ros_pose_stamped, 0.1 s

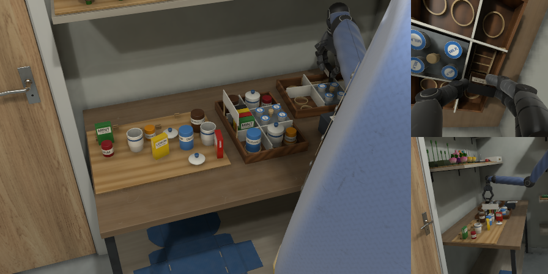R 553 -1036 102, 5 -18 -98, 87 -48 13, 40, tips 0 -32 177, 15 22 176, -15 38 179. Base. Camera 2 521 1021, 48 -62 -63, -80 -60 -2
pose: {position: {x: 0.5532, y: -1.0357, z: 0.1020}, orientation: {x: 0.860, y: 0.502, z: -0.023, w: 0.089}}
gripper: {position: 0.0398}
thumb: {thumb_x: 0.0000, thumb_y: -0.0324, thumb_z: 0.1768}
index: {index_x: 0.0152, index_y: 0.0215, index_z: 0.1759}
middle: {middle_x: -0.0152, middle_y: 0.0383, middle_z: 0.1786}
base: {forward: 0.0000, left: 0.0000, turn_left: 0.000}

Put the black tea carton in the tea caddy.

pose: {position: {x: 0.5539, y: -1.0371, z: 0.0982}, orientation: {x: 0.863, y: 0.499, z: -0.025, w: 0.079}}
gripper: {position: 0.0247}
thumb: {thumb_x: 0.0000, thumb_y: -0.0222, thumb_z: 0.1744}
index: {index_x: 0.0152, index_y: 0.0214, index_z: 0.1760}
middle: {middle_x: -0.0152, middle_y: 0.0210, middle_z: 0.1747}
base: {forward: -0.0002, left: 0.0000, turn_left: 0.000}
